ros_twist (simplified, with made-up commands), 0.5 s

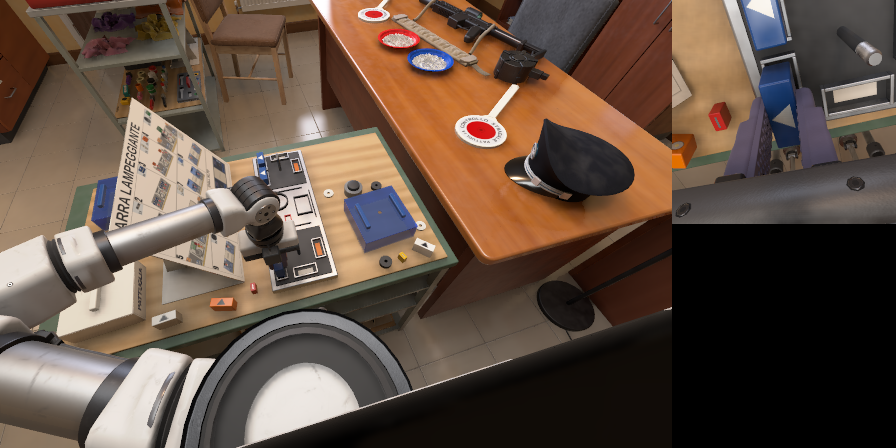R 561 33 76, 0 0 -100, 0 -100 0, 19. Base. Camera 239 -18 668, 54 -15 -83, -26 -97 0

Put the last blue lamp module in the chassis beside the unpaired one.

twist: {linear: {x: 0.000, y: -0.002, z: -0.018}, angular: {x: 0.00, y: 0.02, z: 0.00}}
gripper: {position: 0.000}
cmd_vel: {linear: {x: 0.000, y: 0.000}, angular: {z: 0.000}}
